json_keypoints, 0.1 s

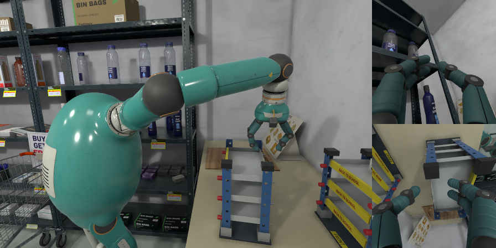R 260 -622 333, 22 16 -96, -52 85 3, 48, tips 0 -33 145, 12 32 146, -12 32 147. L 286 248 320, 50 -25 83, -5 -96 -26, 13, tips 0 15 145, 12 -15 146, -12 -15 146. Base. Camera -332 -891 539, 67 71 -21, 72 -69 -3
{"right": {"points": [233.7, -641.3, 448.7, 277.3, -650.9, 332.2, 242.0, -592.7, 334.1], "thumb": [0.0, -33.3, 145.0], "index": [11.5, 31.6, 146.4], "middle": [-11.5, 32.1, 146.6]}, "left": {"points": [225.9, 278.7, 221.1, 285.0, 232.5, 316.1, 286.7, 264.1, 324.8], "thumb": [0.0, 15.3, 145.2], "index": [11.5, -14.6, 146.3], "middle": [-11.5, -14.7, 146.4]}, "base": [0.0, 0.0, 0.000]}

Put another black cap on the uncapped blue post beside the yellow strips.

{"right": {"points": [237.8, -620.1, 474.4, 278.2, -632.6, 357.0, 244.9, -573.1, 359.1], "thumb": [0.0, -33.0, 145.9], "index": [11.5, 31.8, 146.4], "middle": [-11.5, 31.9, 146.8]}, "left": {"points": [226.0, 278.8, 220.8, 285.2, 232.5, 315.8, 286.9, 264.1, 324.5], "thumb": [0.0, 14.5, 145.2], "index": [11.5, -14.7, 146.2]}}
